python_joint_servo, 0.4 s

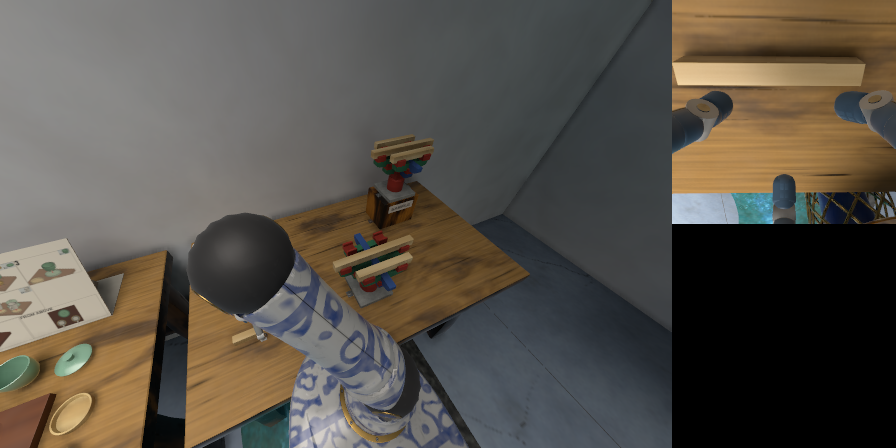R joints -58 27 -25 124 19 33 138, 361 214 115, -1 -2 -100, -50 -87 2, 76, tips 0 -46 147, 39 23 147, -40 23 147. Torso joints 575. Base. Head -24 45. Camera 15 118 802, 65 -29 -70, -41 -91 0
arm.servo_j([-1.006, 0.473, -0.440, 2.167, 0.338, 0.583, 2.414])
arm.gripper.move(0.076)
arm.move_thumb(0.000, -0.046, 0.147)
arm.move_index(0.039, 0.023, 0.147)
arm.move_middle(-0.040, 0.023, 0.147)
torso.move(0.575)
base.move(0.000, 0.000, 0.000)
head.move(-0.422, 0.782)

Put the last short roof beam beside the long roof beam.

arm.servo_j([-0.984, 0.551, -0.399, 2.127, 0.394, 0.535, 2.392])
arm.move_index(0.039, 0.022, 0.147)
arm.move_middle(-0.041, 0.023, 0.147)
